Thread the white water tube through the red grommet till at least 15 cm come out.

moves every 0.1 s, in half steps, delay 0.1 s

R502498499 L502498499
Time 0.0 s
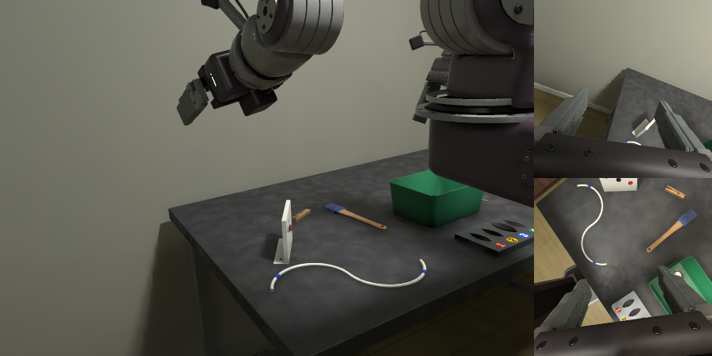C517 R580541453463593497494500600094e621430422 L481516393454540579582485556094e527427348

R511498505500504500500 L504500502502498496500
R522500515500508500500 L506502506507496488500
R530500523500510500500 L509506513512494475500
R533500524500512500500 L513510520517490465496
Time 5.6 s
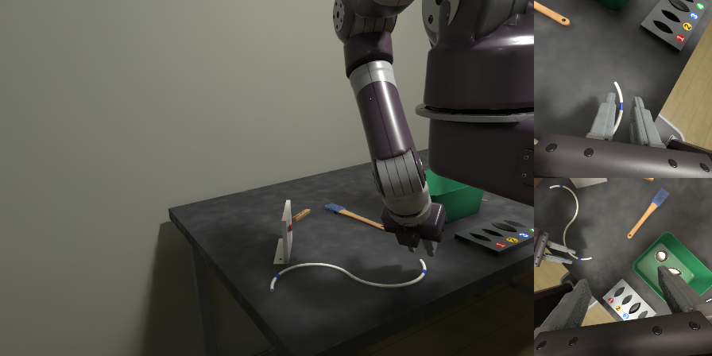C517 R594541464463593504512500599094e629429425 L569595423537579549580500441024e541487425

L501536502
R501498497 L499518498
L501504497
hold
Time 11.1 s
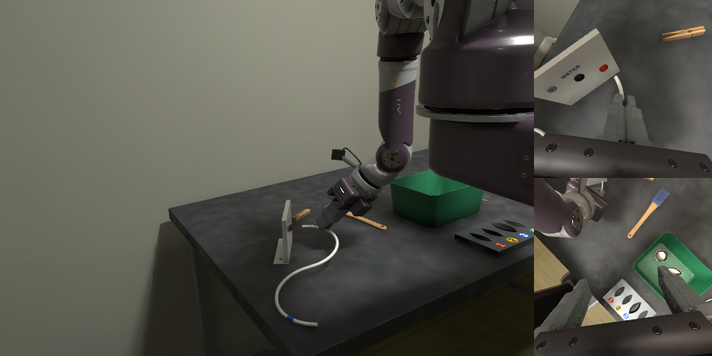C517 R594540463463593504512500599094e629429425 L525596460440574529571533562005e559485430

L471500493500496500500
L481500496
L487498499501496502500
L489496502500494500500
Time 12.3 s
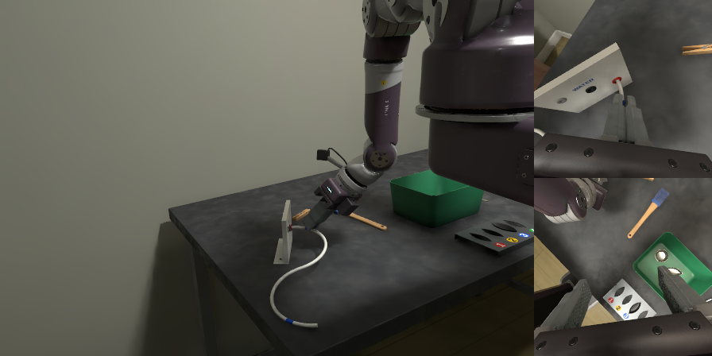C517 R594540463463593504512500599094e629429425 L517596460437574522564533570005e554485430

L483500511502472499500
L482500509500472500500
L483498507501474502500
L484498505501478502510
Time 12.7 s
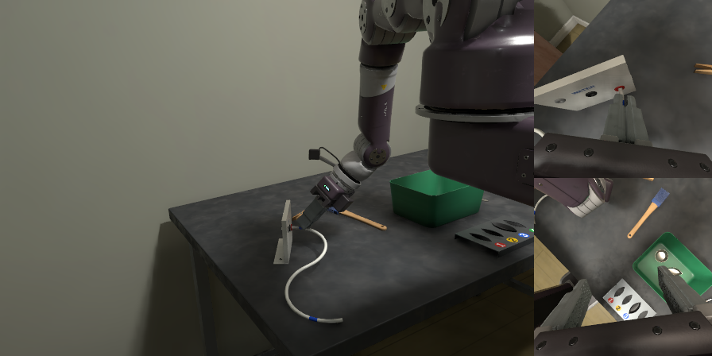C517 R594540463463593504512500599094e629429425 L513596463434575509548533581005e553488431

L491498504500486500500
hold
hold
L502498496501502502504
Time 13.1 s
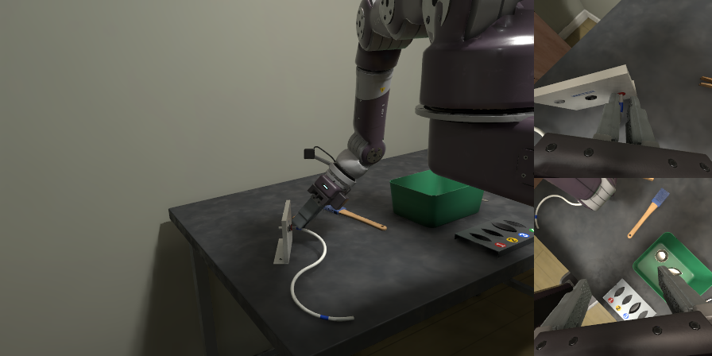C517 R594540463463593504512500599094e629429425 L511596463433574503541533585015e552491431

L511500491502510503500
L519504485503520505506
L524506479504528507500
L528506477507532507505
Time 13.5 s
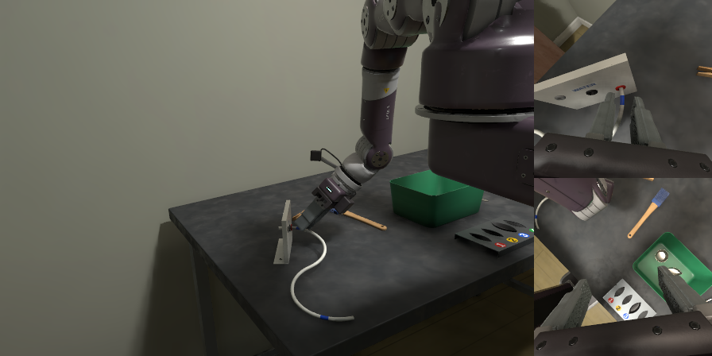C517 R594540463463593504512500599094e629429425 L514597462432572511548533581025e554490431

L527508472506532506500
L525508472506532506500
L519508471506532506500
L518510469506532506500
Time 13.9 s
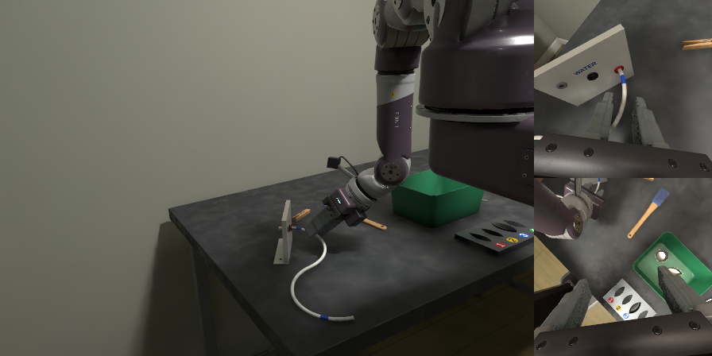C517 R594540463463593504512500599094e629429425 L520599457434568531565532569030e558490430

L514510467505534504500
L512508468507532503500
L509506470506528501500
L506506477503522501500
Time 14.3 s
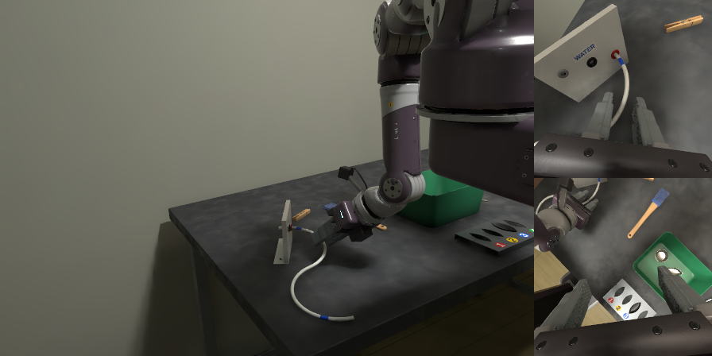C517 R594540463463593504512500599094e629429425 L523601450441565549579531553030e558494428

L504504488503512501500e492514503
Le498508504
L501498497
hold
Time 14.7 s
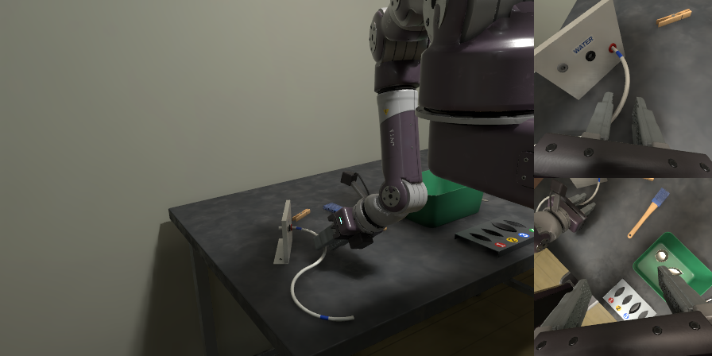C517 R594540463463593504513500599094e629430424 L524602448445564554583531547030e557497428

hold
hold
L498498497500506500484
L496500493498512501470
hold
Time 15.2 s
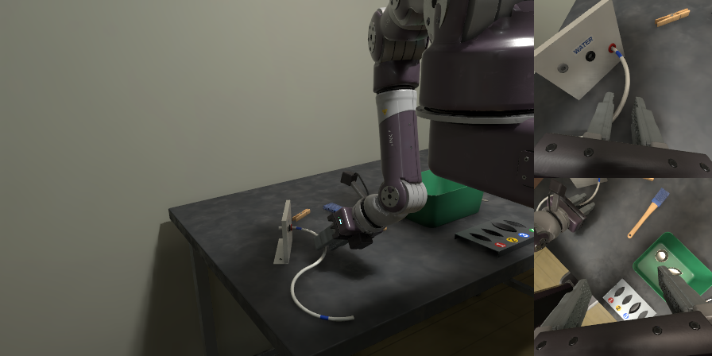C517 R594540463463593504512500599094e629430425 L524602448447564555584531545013e556497428

hold
hold
L499498498500498500500
L495496511499486498500
L494492523497472495500
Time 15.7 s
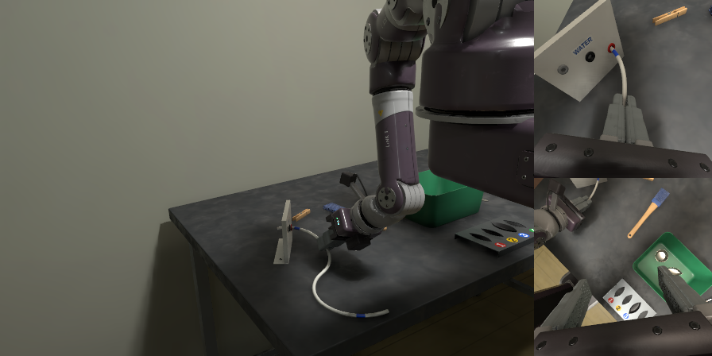C517 R594540463463593504512500599094e629429424 L523602447448564556585532543005e554497428

L491492530493464493500
L490492528493462493500
L487492528494464492500
L483492525494464492500
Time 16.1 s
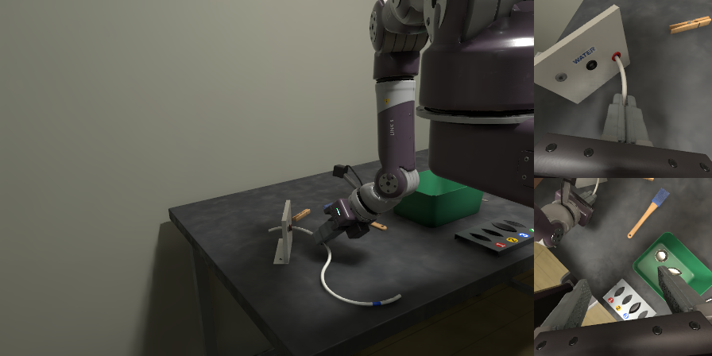C517 R594540463463593504512500599094e629430425 L521601453439568541574530560005e557492429

L480492525494464492500
L479494523494464492500
L477494520496464491500
L473494518496464491500
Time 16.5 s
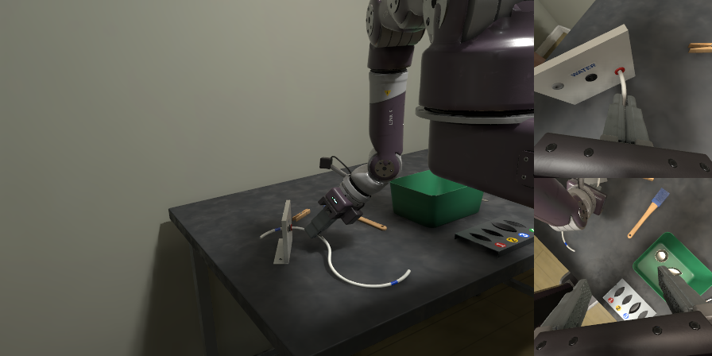C517 R594540463463593504512500599094e629429424 L517599459435573521557529577005e555490430

L474496515496468491500
L477498513497472492510
L486498507499484496509
hold
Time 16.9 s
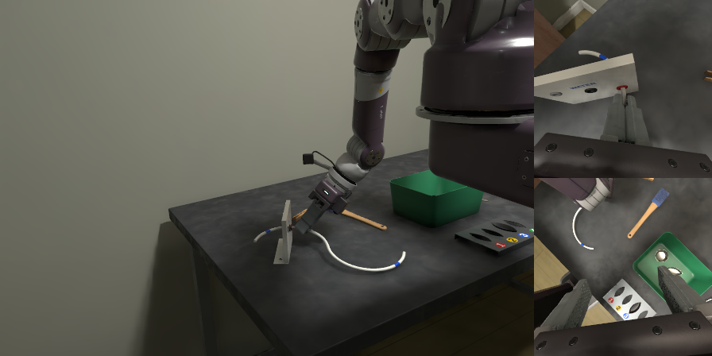C517 R594540463463593504512500599094e629429424 L512599462437578503539528588005e551491431

hold
hold
hold
L499500498
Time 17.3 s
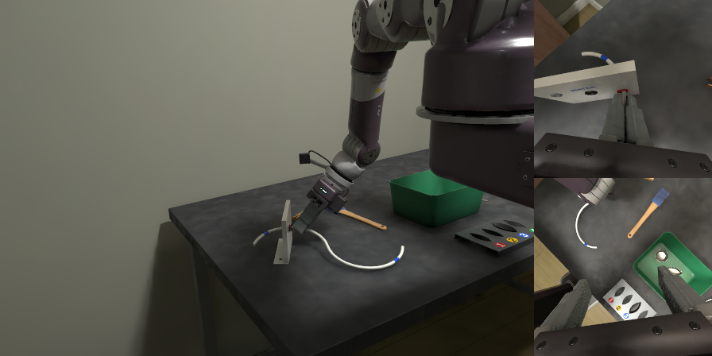C517 R594540463463593504512500599094e629430425 L512599463438579501537528589015e550491431

hold
L504496495500502500505
L511498491503512505500
L519500485508522509505
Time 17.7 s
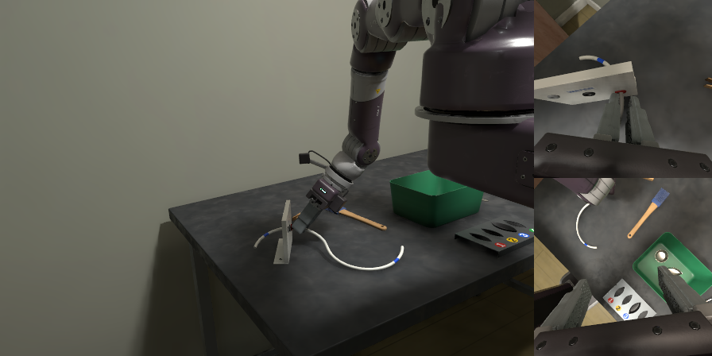C517 R594540463463593504512500599094e629429424 L512599463438578502538528588020e550491431

L524502482509528511500
L527504480509532511506
L525504476510534512500
L524504475512534511500
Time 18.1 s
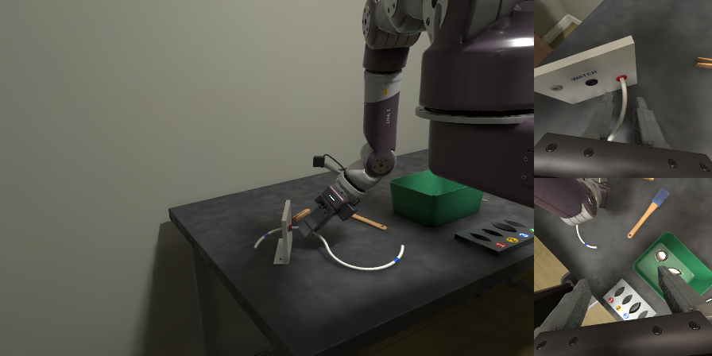C517 R594540463463593504512500599094e629429424 L516600460434573519553526581031e555490430

L522506471513534508500
L519506471512536507500
L516506473509532506500
L511506476508528504500e491520468
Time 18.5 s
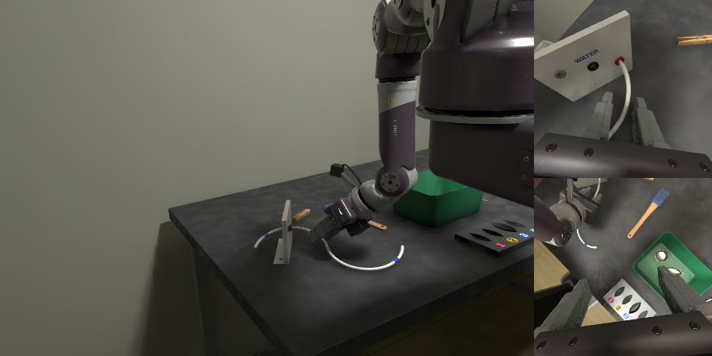C517 R594540463463593504512500599094e629429424 L521601454437566542570524567031e558494429

L508504476507526503500
L507504474507524503500
Re502502499 L507504478507520503500e484516451
L502500489
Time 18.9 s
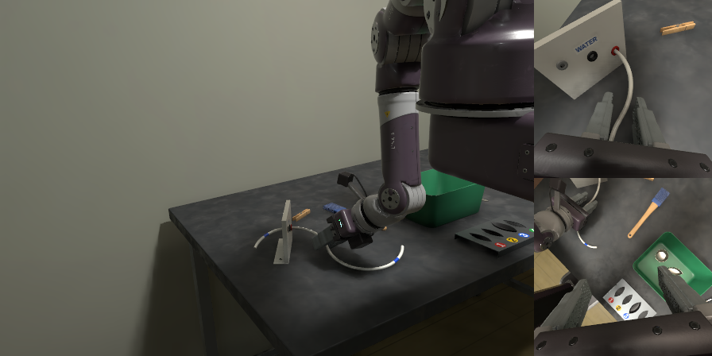C517 R594541463463593504512500599094e628429425 L524602449445562557581523553031e556498423

L501498494500504500500
L501500497
L499500498500500500500
L499500498500498500484
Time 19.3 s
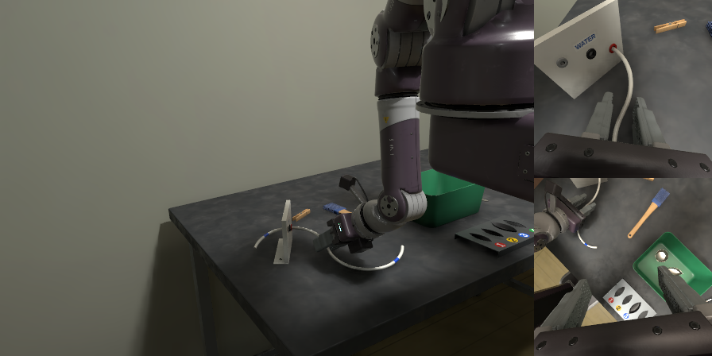C517 R594540463463593504512500599094e628429425 L524602448448560560584523550031e555498418

L503498501500494500500
L505498504500492500500
hold
hold
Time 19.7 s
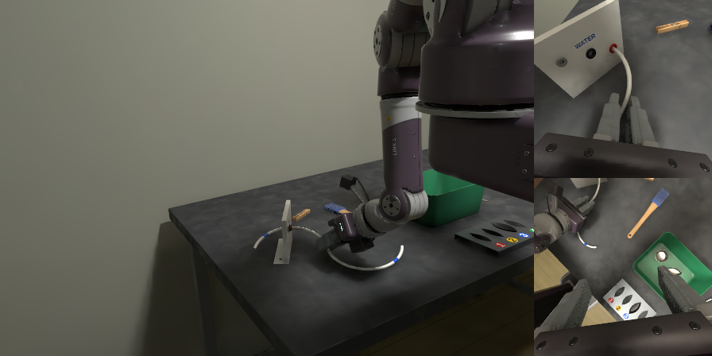C517 R594540463463593504512500599094e628429425 L524602449446560558582523552015e557498418

hold
L501498497500500500486
hold
hold
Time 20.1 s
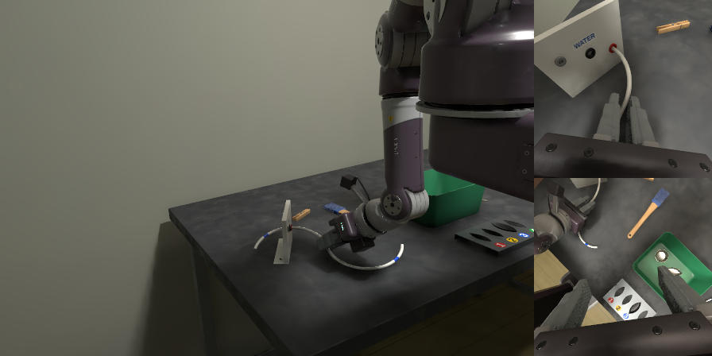C517 R594540463463593504512500599094e628429425 L525602449446561558582523553005e557498418

hold
L497498502499496498500
L493494514495484496500
L491490523491474494500
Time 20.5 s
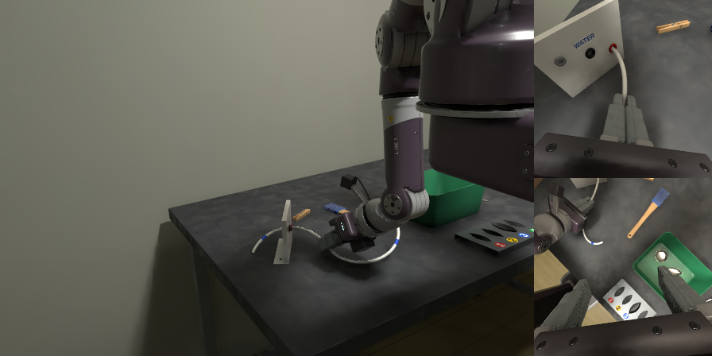C517 R594540463463593504512500599094e628429425 L524602449445561557581523554005e557498419

L488490525487468492500
L485490524489468491500
L482490524489468491500
L479490523489468491500
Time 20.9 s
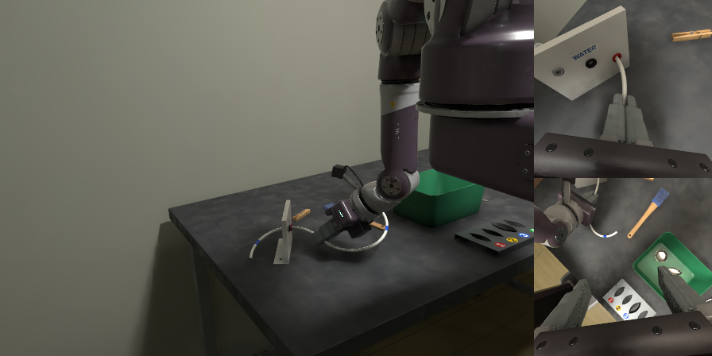C517 R594540463463593504512500599094e628429425 L522601455438568540570523568005e558493422

L478492522490468492500
L476494518490468492500
L475494517490468492500
L474494515490470492500
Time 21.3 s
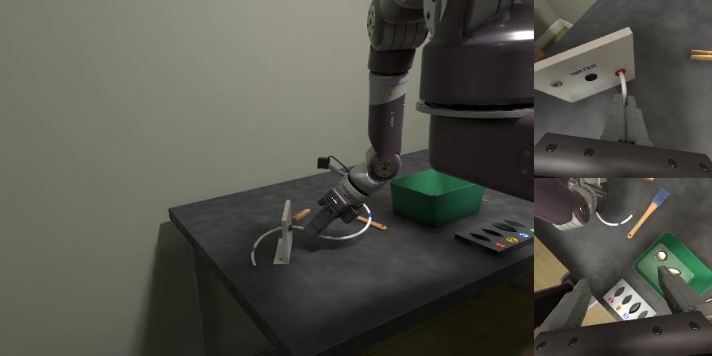C517 R594540463463593504512500599094e628429425 L517599460436574520554525581005e555491426

L474496512493472493500
L481496510496478493500
L488496508
hold
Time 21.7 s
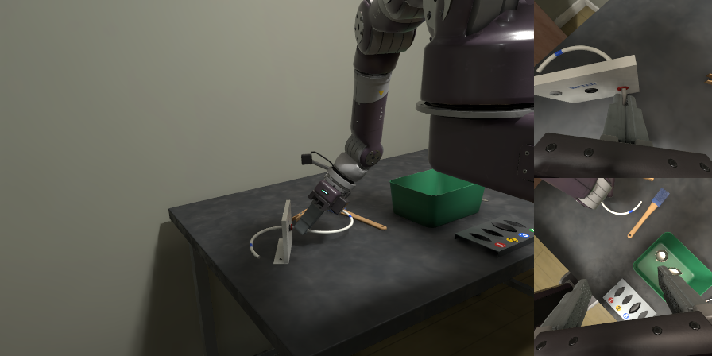C517 R594540463463593504512500599094e629429425 L512599462438579502537528589005e550492429

hold
hold
L500498500500500500500
hold
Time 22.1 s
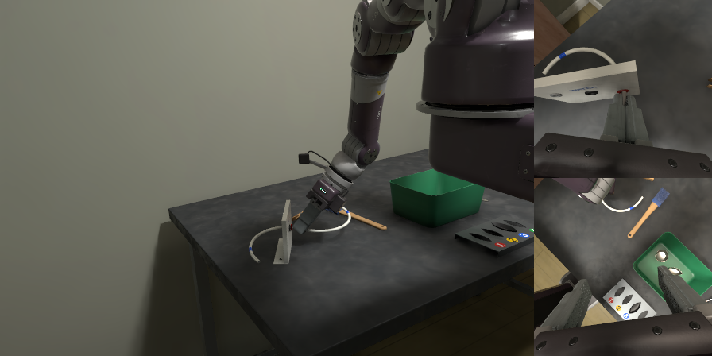C517 R594540463463593504512500599094e628429425 L511599462438579500536528589005e550493429

hold
hold
L501498497500500500500
hold
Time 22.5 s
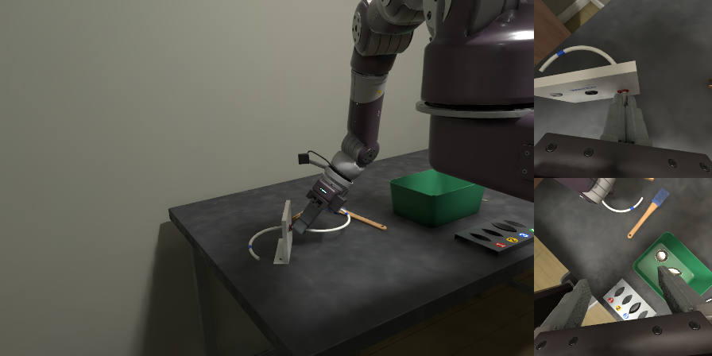C517 R594540463463593504512500599094e628429425 L511599462439579500536528589005e550493429

hold
hold
hold
L500498500500500500510
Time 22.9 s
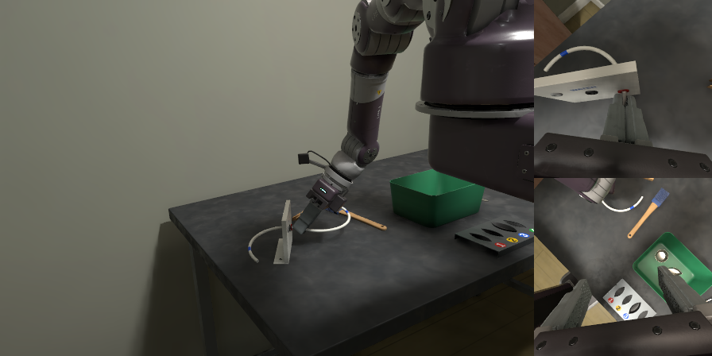C517 R594540463463593504512500599094e629429425 L511599462439579499535528589005e550493429

L500498500500500500509
hold
hold
L508488497503504501512
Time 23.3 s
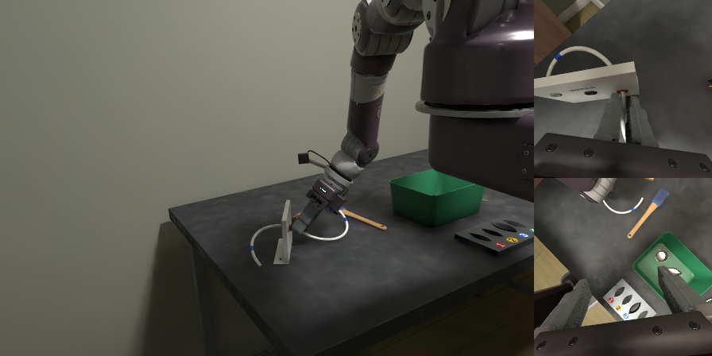C517 R594540463463593504512500599094e629429425 L511599462439579499535528589014e550493429

L525472498
L533448500501502502514
L529428500
L521416498500500500512
